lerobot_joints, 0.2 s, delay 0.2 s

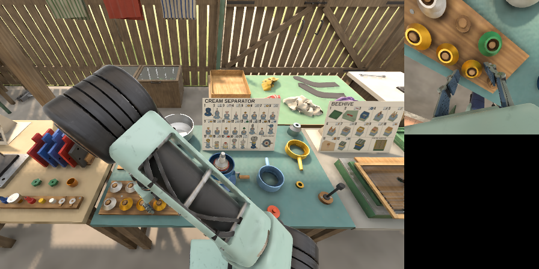R joints -65 45 -14 119 32 20 -24, 282 325 33, 0 0 -100, 75 -66 0, 70. Torso joints 421. Base. Camera 0 135 765, 69 0 -73, 0 -100 0
{"j1.pos": -64.7, "j2.pos": 45.5, "j3.pos": -14.4, "j4.pos": 118.6, "j5.pos": 31.8, "j6.pos": 19.7, "j7.pos": -24.1, "grip.pos": 51, "t1.pos": 420.9, "forward.pos": 0.0, "left.pos": 0.0, "turn_left.pos": 0.0}

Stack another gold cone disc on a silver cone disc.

{"j1.pos": -64.3, "j2.pos": 45.8, "j3.pos": -14.0, "j4.pos": 118.6, "j5.pos": 32.0, "j6.pos": 19.1, "j7.pos": -24.4, "grip.pos": 51, "t1.pos": 420.9, "forward.pos": 0.0, "left.pos": 0.0, "turn_left.pos": 0.0}
